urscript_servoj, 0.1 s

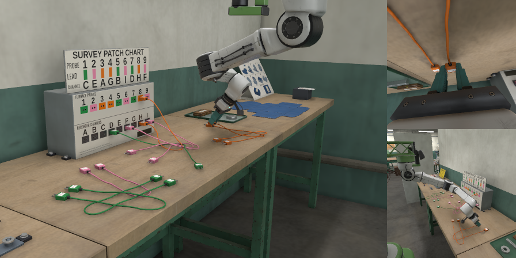R joints 6 69 94 75 -34 -78 -89, 821 -392 48, 58 -2 -82, 1 100 -1, 24. Torso joints 530. Base. Camera -16 1195 449, 50 -83 -24, -86 -52 2
servoj([0.1020, 1.1964, 1.6393, 1.3021, -0.5992, -1.3533, -1.5550])
rq_move(191)
set_torso([0.530])
set_base([0.000, 0.000, 0.0000])

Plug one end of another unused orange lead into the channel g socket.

servoj([0.0720, 1.2642, 1.6172, 1.4854, -0.6535, -1.5057, -1.6081])
rq_move(218)
set_base([0.000, 0.000, 0.0002])
